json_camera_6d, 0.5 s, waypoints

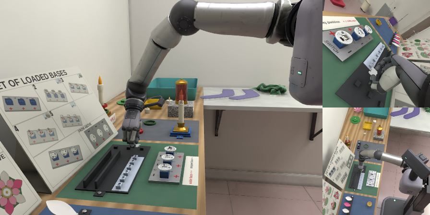R -84 123 818, 1 97 25, -17 24 -96, 8, tips 14 25 90, 15 54 91, 5 37 56, -9 35 51. Base. Camera 353, -1 -97 -25
{"arm": {"position": [-0.084, 0.123, 0.818], "rotation": [0.986, 0.034, -0.163, -0.167, 0.245, -0.955], "gripper": 0.008, "thumb": [0.014, 0.025, 0.090], "index": [0.015, 0.054, 0.091], "middle": [0.005, 0.037, 0.056], "ring": [-0.009, 0.035, 0.051]}, "base": [0.000, 0.000, 0.000]}

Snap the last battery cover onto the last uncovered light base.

{"arm": {"position": [-0.022, 0.116, 0.799], "rotation": [0.986, 0.031, -0.162, -0.165, 0.245, -0.956], "gripper": 0.005, "thumb": [0.015, 0.027, 0.090], "index": [0.015, 0.051, 0.090], "middle": [0.005, 0.037, 0.057], "ring": [-0.009, 0.035, 0.051]}, "base": [0.000, 0.000, 0.000]}
